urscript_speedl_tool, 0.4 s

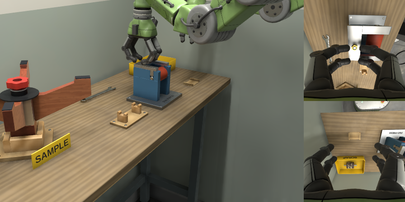R 166 260 1236, 0 100 0, -51 0 -86, 99, tips 19 -58 146, 18 58 147, -18 57 147, -18 -57 147. L -25 320 1073, 0 100 0, 86 0 -52, 19, tips 19 18 130, 18 -18 131, -18 -17 130, -18 17 131. Base. Camera 447, 1 39 92, 100 -3 0

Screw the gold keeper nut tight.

speedl(in_tool([0.000, 0.000, 0.000, 0.00, 0.00, 0.00]), a=5) # right
rq_move(55) # right
set_thumb([0.000, 0.000, 0.000]) # right
set_index([0.000, 0.000, 0.000]) # right
set_middle([0.000, 0.000, 0.000]) # right
set_ring([0.000, 0.000, 0.000]) # right
speedl(in_tool([0.000, 0.006, 0.000, 0.00, 0.00, -0.35]), a=5) # left
rq_move(217) # left
set_thumb([0.000, 0.000, 0.000]) # left
set_index([0.000, 0.000, 0.000]) # left
set_middle([0.000, 0.000, 0.000]) # left
set_ring([0.000, 0.000, 0.000]) # left
set_base([0.000, 0.000, 0.000])
